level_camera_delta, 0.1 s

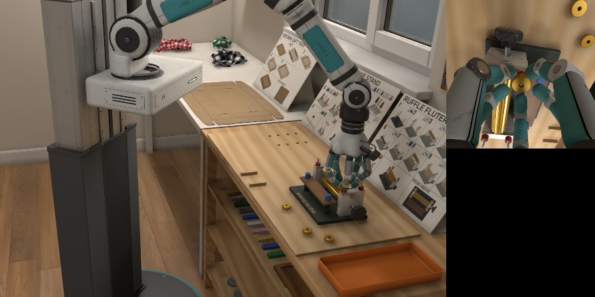R 352 663 1316, 0 100 0, -87 0 49, 32, tips 0 -24 147, 22 -8 147, 14 19 146, -14 19 147, -23 -7 147. Base. Camera 792, 1 40 92, 100 -3 0

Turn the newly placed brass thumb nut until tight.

R500501500500501500498t500502500i498500500m499499500r501498500l502501500 B500500500
